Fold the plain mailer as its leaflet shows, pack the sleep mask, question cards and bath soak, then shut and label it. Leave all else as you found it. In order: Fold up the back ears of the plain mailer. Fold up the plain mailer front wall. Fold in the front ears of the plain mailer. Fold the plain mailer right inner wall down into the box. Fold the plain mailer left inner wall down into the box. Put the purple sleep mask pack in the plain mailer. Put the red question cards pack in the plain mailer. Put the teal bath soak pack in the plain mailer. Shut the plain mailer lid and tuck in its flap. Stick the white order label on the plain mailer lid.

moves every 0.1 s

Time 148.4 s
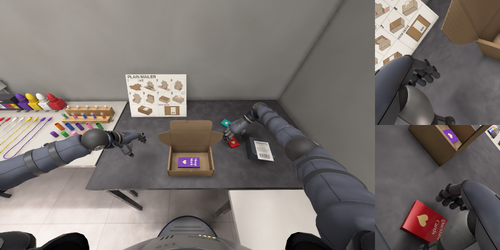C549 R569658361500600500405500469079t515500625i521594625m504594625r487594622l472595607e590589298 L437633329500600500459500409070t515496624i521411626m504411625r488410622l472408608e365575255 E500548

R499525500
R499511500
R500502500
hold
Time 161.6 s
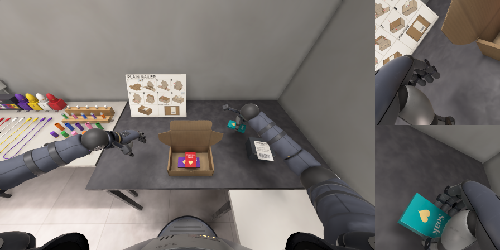C549 R572638371500600501545499590051t515512624i521578625m504578625r488578622l473574609e603603277 L437633329500600500459500409070t515496624i521411626m504411625r488410622l472408608e365575255 E500548

R490501439499492500500e530500459
R489501439499492500500t500514498
R489501439499492501500
R486501440499492501500
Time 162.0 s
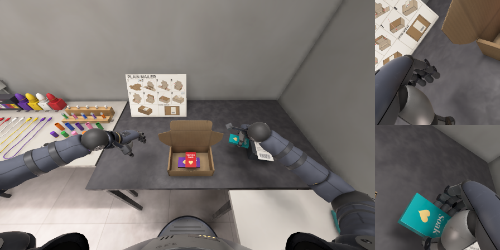C549 R568638345500600500533499594051t515512624i521578625m504578625r488578622l473574609e615602259 L437633329500600500459500409070t515496624i521411626m504411625r488410622l472408608e366575255 E500548

R480502443499492500500
R470502452499491500500
R455502469499491500500
R443502486499491501500e470527520
